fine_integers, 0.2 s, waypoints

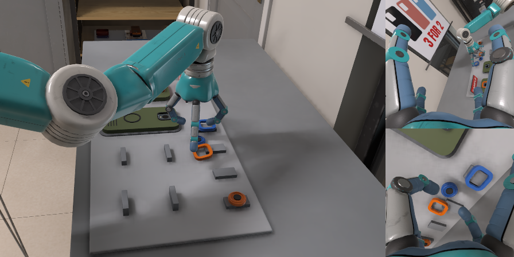R 585 -167 51, 5 2 -100, 90 -43 3, 42, tips 0 -28 112, 96 0 109, 0 28 111, -94 0 111. L 469 240 394, 29 -95 -7, -96 -29 4, 126, tips 0 73 123, 73 0 123, 0 -73 123, -73 0 123. Base. Camera 277 -808 511, 35 75 -55, 92 -39 6
58467,-16739,5085,26520,16709,864,4243,0,-2782,11182,9551,0,10876,0,2801,11101,-9361,0,11088,46944,24030,39414,14956,-10651,13534,12610,0,7273,12311,7281,0,12307,0,-7281,12307,-7281,0,12307,0,0,0

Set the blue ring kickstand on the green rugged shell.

58887,-17569,4659,25872,17789,212,4284,0,-2789,11180,9582,0,10849,0,2812,11093,-9651,0,10804,46938,24030,39415,14953,-10657,13538,12610,0,7274,12311,7282,0,12307,0,-7282,12307,-7282,0,12307,0,0,1
